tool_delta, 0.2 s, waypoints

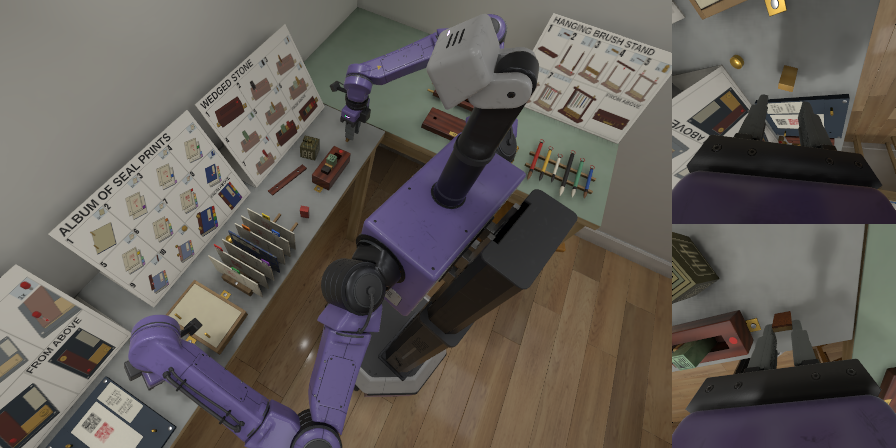R 100 890 849, 0 100 0, 53 0 85, 24. L -357 854 105, -38 92 -11, 55 13 -82, 44. Base. Camera 949, 4 87 49, 100 -5 0

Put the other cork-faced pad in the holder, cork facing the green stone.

R500484461492518467476 L500500500 B500500500
